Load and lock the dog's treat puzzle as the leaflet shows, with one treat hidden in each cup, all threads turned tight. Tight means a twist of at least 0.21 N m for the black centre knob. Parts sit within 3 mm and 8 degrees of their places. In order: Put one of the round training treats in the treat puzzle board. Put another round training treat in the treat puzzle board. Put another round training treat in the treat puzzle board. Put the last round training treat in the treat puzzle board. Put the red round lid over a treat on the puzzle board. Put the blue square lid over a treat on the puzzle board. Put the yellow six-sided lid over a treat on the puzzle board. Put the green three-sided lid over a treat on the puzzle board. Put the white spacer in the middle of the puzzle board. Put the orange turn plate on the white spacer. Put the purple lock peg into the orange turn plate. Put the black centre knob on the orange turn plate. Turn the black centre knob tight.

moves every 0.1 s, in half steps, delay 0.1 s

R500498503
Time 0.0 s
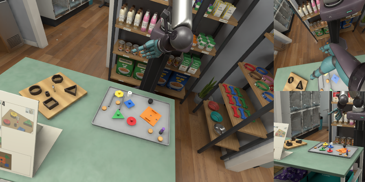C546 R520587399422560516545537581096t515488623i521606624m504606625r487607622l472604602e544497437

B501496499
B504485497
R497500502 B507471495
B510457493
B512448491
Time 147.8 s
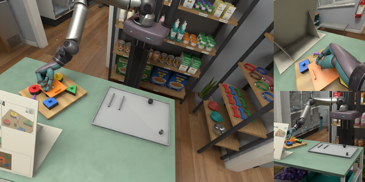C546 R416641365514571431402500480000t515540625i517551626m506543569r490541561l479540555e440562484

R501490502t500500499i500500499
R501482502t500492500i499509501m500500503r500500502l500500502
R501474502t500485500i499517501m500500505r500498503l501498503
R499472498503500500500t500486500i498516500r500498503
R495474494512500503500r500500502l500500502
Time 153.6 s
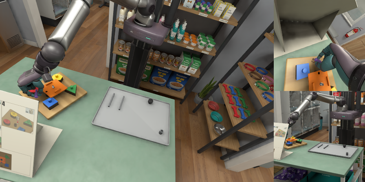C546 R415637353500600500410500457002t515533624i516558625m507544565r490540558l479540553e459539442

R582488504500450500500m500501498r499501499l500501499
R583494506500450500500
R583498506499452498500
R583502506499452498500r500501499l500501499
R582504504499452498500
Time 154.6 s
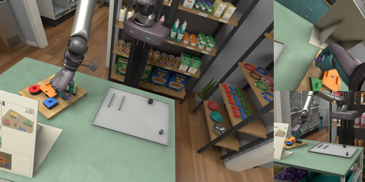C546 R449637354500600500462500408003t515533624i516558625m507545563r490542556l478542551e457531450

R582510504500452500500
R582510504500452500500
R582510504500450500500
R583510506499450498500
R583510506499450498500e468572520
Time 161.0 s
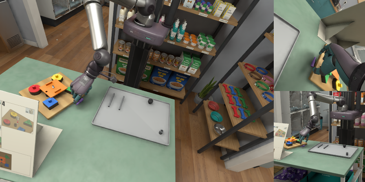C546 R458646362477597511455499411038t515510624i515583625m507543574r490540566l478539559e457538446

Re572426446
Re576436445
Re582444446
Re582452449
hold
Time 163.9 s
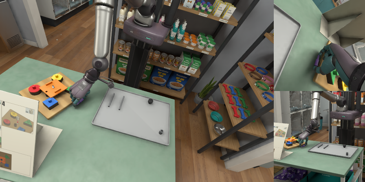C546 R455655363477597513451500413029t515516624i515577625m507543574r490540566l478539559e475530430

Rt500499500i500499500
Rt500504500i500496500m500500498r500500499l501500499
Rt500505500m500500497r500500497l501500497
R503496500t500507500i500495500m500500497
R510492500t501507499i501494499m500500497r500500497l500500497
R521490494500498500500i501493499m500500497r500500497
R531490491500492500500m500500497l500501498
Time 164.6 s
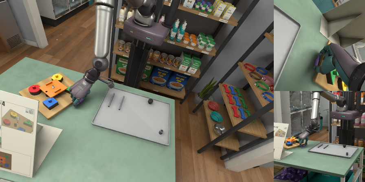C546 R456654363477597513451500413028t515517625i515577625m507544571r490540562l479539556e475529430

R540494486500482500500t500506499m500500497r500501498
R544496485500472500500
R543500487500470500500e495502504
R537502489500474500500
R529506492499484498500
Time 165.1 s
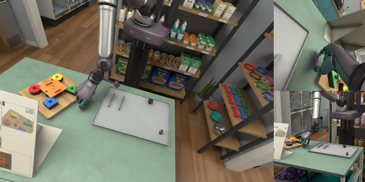C546 R464653359476596510463500407028t515517624i515576625m507544567r490541560l479540554e477528429

R523506494
R518506496499496498500
R510504500500498500500
hold
hold
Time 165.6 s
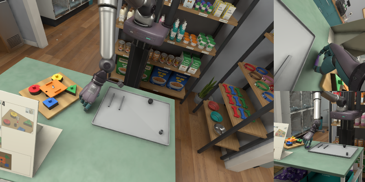C546 R468655358476597507471500404028t515517624i515576625m507544567r490541560l479540554e476530429

hold
hold
hold
R498498501
hold
hold
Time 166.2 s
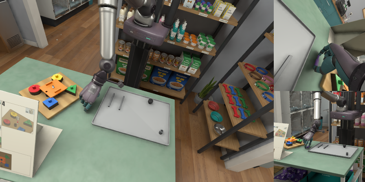C546 R468655358475597508471500404028t515517624i515576625m507544567r490541560l479540554e477530428

Rt500503500i500497500
R500498503t500501500i500500501
Rt500498500i500502500
Rt500496500i500504500
Rt500493500i500506499m500500502r500500502l500500501
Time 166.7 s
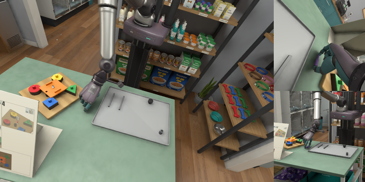C546 R468655358475597508471500404031t515515624i515579626m507544567r490541560l479540554e477530428

Rt500495500m500500505r500499504l500500502
Ri500502500m500500506r500499504l500500503
hold
Rm500500503r500500502l500500502
hold
R500496503r500500502
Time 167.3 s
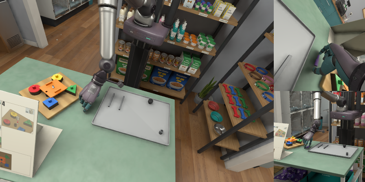C546 R468655358475597508471500404038t515510624i515583625m507543574r491540565l478540558e477530428

R500492503l501499501
R500490503
R500488503l500499501
R501486502
R501486502
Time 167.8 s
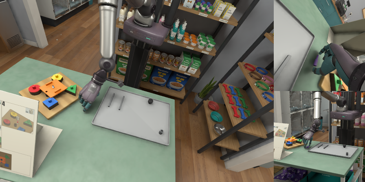C546 R468653358475597508471500404038t515510624i515583625m507543574r491540566l479539559e477529429

R500486500
R500486500
R500486503
R500486503
R500486503
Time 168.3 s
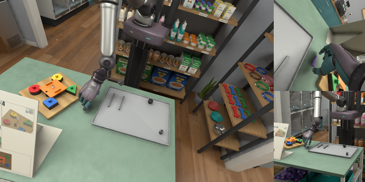C546 R468650358475597508471500404038t515510624i515583625m507543574r491540566l478539560e478526429

R500486503
R501486504499504498500
R499486506497512492500
R498486507495522487500
R496488508492532481500
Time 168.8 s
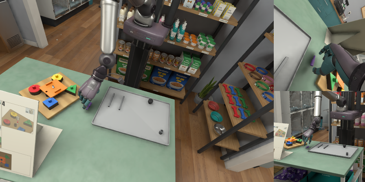C546 R468648358478597507467500406038t515510624i515583625m507543574r491540566l478539560e479524430

R497488510490536477500e481498518
R497488512487540474500
R498490514486540476500
R498490514484540477500
R498492514483540478500
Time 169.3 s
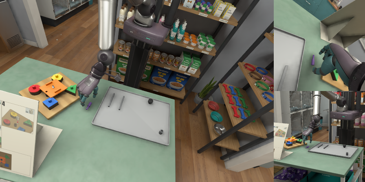C546 R468646360496600503443500418038t515510624i515583625m507543574r491540566l478539560e475523434

R498494517481540479500
R499496518480540480500
R499496518481538482500
R502498519479538483500e463520527
R502498519478540484500
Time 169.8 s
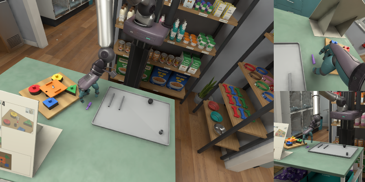C546 R468645362509599488422500438038t515510624i515583625m507543574r491540566l478539560e469524439

R502498519476540486500
R502498519476540486500
R502500519475540487500
R505500519474540490500
R505500519474540493500
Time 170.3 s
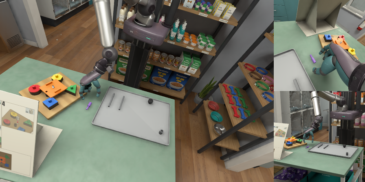C546 R469645365513594468407500463038t515510624i515583625m507543574r491540566l478539560e462529445

R506500518474540493500
R506502518472540494500e480544503
R508502519472538497500e480546503
R508502519473538498500
R508502519472540499500
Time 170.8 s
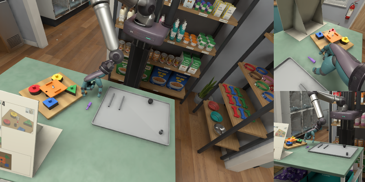C546 R470645368505585447400500491038t515510624i515583625m507543574r491540566l478539560e457537446

R508502517473540501500
R509504518471540502500
R510504515477534503500
R510504515481526502500
R505504513488516501500
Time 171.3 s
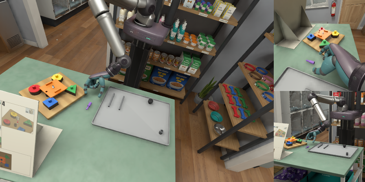C546 R471645371486573433402500521038t515510624i515583625m507543574r491540566l478539560e457549441

R503506513494508502500
R502506509
hold
hold
hold
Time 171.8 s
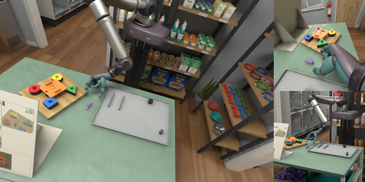C546 R471646373483571431403500524038t515510624i515583625m507543574r491540566l478539560e457551441

R498506491t500506500i500494500
R494514479t500512500i500488500
R492522468t500511500i500488500
R490524462t500509500i500495500e504530489
R493526465t500502500i500496500e504530489
R494526469500498500500t500503500e509524485
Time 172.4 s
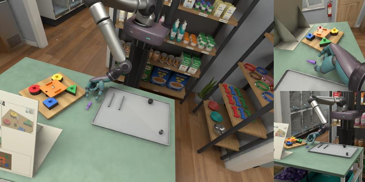C546 R470649368483571431403500524021t515522624i515571625m507543574r491540566l478539560e458554438

R496524478i500496499r500501499e507522489
R495522484t500505499i500494499m500500497r500500497l501500498e509520488
R497518490t500501500i500501500m499500500r499500500l501500500
R498514494i500502501
R500510497m500500502l500500501
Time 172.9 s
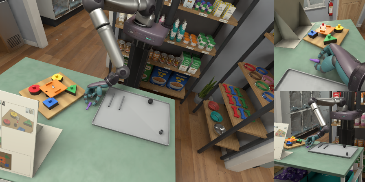C546 R469654362483571431403500523014t515526624i515566625m506543573r490540565l479539558e460559436

hold
hold
hold
Rt499505500i500495500
hold
Rt499505500i500494500
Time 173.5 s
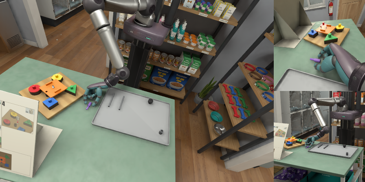C546 R469655362483571431403500523015t516526624i516568626m506543574r490540566l479539560e460559436

Rt499505500i500493500
Ri500493500
Rt499505500i500492499
Rt498505500i500492499
Rt499501499i500496499
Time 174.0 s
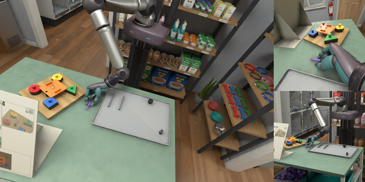C546 R468655362483571431403500523004t516533625i516560626m506543574r490540566l479539560e460559436

Rt499505498i501492498m500500499r500500499l500500499
Rt500510497i502488496m500500497r500500497l500500498
Rt500513496i502487495l501500497
Rm500500497r500500497
Ri502487495m500500497r500500497l501501497
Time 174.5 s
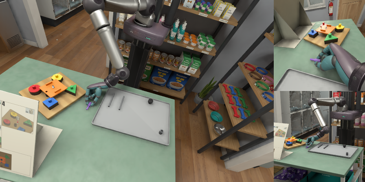C546 R469655362483571431403500523002t517533625i516557626m506543572r490540563l479539558e460559436

Rm500500497
Rm500500497r500500497l500500498
Rm500500497r500501497l500500498
hold
Rm500500497r500501498l500501498
R500500503
R500490503
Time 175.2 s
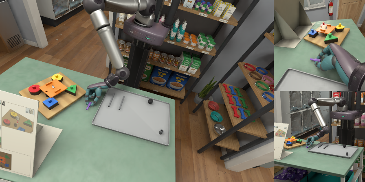C546 R469655362484571431403500523002t517534624i517558626m507544565r490541558l478540552e460560436

R500478503m500501498r500501499l500501499
R497462502502498499500t499510497i501489496
R492454503508496497500t500507498i500492498r500502499
R484450500518488496500t501506498i501493498m500500501r500501501l501500501
R476450499529482495500i501493498m500500502
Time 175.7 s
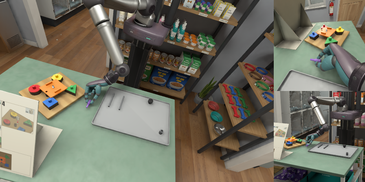C546 R468650362485573433402500522003t515534624i516558626m507545563r490542556l478542551e459555437

R470450498536476494500m500500503r500499502l501499502
R466454499539474495500
R460458498540474496500e499436528
R459462496542474498500e501446524
R456466496540474499500
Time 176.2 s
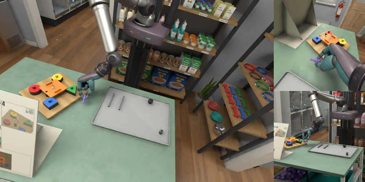C546 R462641362498588453400500505003t516533624i516558626m507545566r490541559l479540553e458539443

R455468495541474501500
R453472496541474504500
R453474496542474505500
R455476497541474506500
R455478497541474506500
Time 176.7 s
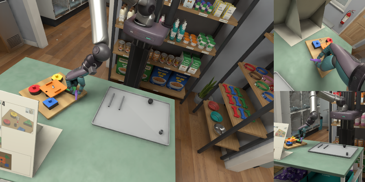C546 R451635362502599485401500484003t516533624i516558626m507545566r490541559l479540553e460531445

R455480497540474509500
R453480496540472512500
R456482496540472512500
R455484497540474515500t501508498r500500501
R456486499538474516500t501507498
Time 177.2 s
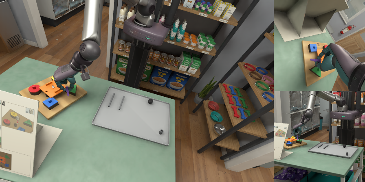C546 R441631362495599514406500466003t516533624i516558626m507545566r490541559l479540553e463531441

R456488499538474516500t501508498
R456488499538474519500t501509498i501492497r500501499
R456490499536474520500t501508498i501493498
R456492499536474523500i501492498
R456494499536474523500t501510497i501490497m500500499r499500499l500501499
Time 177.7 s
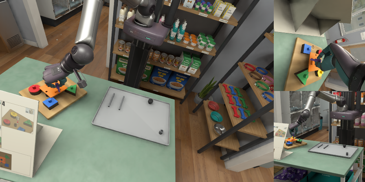C546 R432629362480591535413500450003t516534624i516558626m507545566r490542559l479540554e466534437

R456496499534474524500t501511497i502489496m500500498r499500498l500501498
R456498499531474524500t501512497i502488496m500500497
R458506502529476523500t501513496i502487495r500501498
R460514504524480521500t502513496i502487496
R468524502515486516500t501509497i501491497
